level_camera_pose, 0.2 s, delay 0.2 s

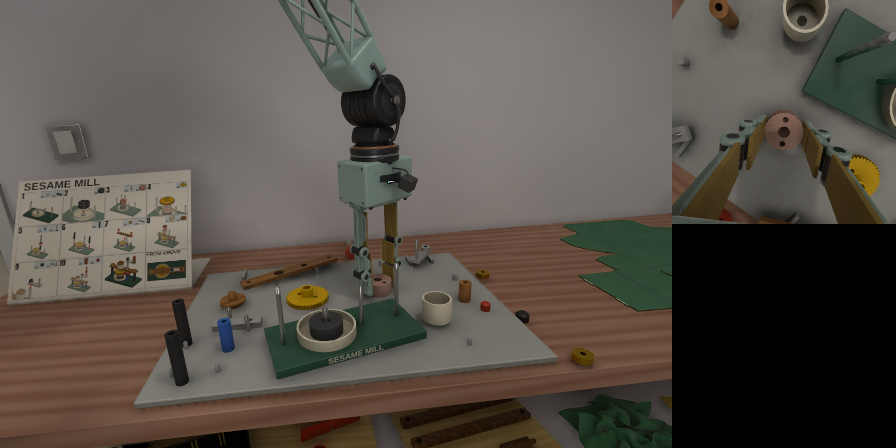R 66 328 673, 0 100 1, -79 0 -61, 53. Base. Camera 372, -2 30 95, 100 6 0
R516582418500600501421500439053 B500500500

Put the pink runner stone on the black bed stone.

R516577418500600501423500437050
